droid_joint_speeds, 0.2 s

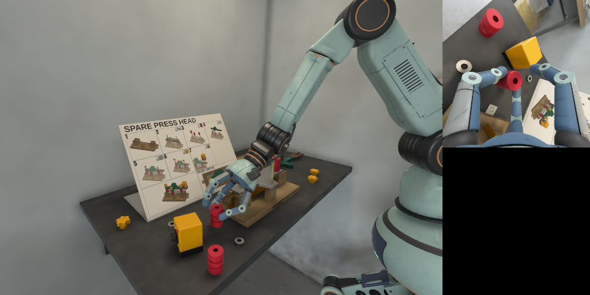R joints -19 21 123 115 31 -90, 448 299 80, 38 66 -64, 91 -16 37, 41, tips 0 -27 147, 30 17 147, -21 13 147. Torso joints 188. Base. Camera 210 729 391, 44 -85 -29, -89 -46 1

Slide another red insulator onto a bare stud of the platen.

[-0.01, -0.53, 0.17, -0.26, -0.25, 0.57, 0.81, 0.000, 0.000, 0.000, 0.000, 0.000, 0.000, 0.000, 0.000, 0.000, 0.000, 0.000, 0.000, 0.00]
